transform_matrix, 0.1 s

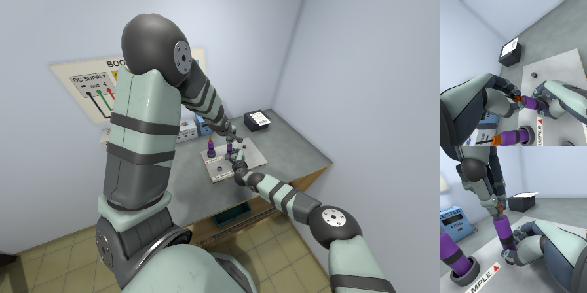R 513 314 44, 11 86 -49, 99 -13 0, 16, tips 12 25 104, 20 52 105, 4 54 105, -8 37 47. L 512 316 128, -1 0 -100, -97 -24 1, 9, tips 13 -29 104, 20 -51 105, 5 -51 104, -8 -34 52. Base. Head 39 47. Camera 115 52 611, 53 42 -74, 63 -78 0
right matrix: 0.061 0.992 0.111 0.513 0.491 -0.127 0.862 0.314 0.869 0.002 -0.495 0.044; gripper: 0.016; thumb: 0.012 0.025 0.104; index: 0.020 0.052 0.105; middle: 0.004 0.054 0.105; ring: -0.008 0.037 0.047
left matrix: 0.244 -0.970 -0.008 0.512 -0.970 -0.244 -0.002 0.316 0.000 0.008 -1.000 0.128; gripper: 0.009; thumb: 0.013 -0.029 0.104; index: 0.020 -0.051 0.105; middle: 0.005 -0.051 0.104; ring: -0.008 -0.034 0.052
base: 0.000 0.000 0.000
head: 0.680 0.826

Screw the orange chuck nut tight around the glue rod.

right matrix: 0.063 0.992 0.108 0.512 0.491 -0.125 0.862 0.314 0.869 -0.001 -0.495 0.041; gripper: 0.001; thumb: 0.014 0.053 0.092; index: 0.018 0.037 0.098; middle: 0.004 0.040 0.099
left matrix: -0.248 -0.969 -0.006 0.512 -0.969 0.248 -0.007 0.315 0.008 0.004 -1.000 0.128; gripper: 0.000; thumb: 0.014 -0.039 0.100; index: 0.019 -0.045 0.103; middle: 0.005 -0.048 0.103; ring: -0.008 -0.034 0.051
head: 0.678 0.827
